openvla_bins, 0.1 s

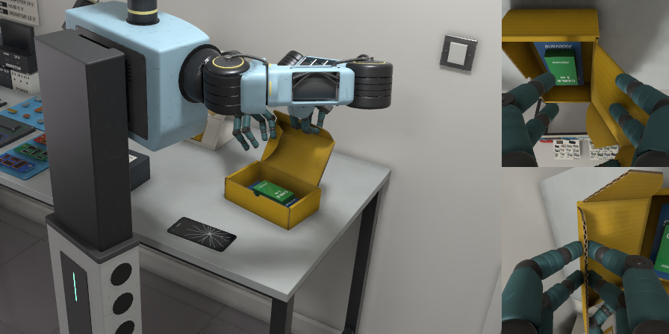R 159 -107 1752, 29 56 78, -58 75 -32, 0, tips 18 -8 129, 19 5 130, -19 5 131, -19 -7 130. L 24 -75 1825, 36 92 13, 65 -35 67, 59, tips 19 38 131, 19 -38 131, -19 -38 131, -19 35 131. Base. Camera 986, 5 -87 -50

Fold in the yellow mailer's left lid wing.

128 128 128 128 128 128 0 128 128 128 128 128 128 128 128 128 128 128 128 128 128 128 128 128 128 135 128 128 128 128 128 128 128 128 128 128 128 128 128 128 128
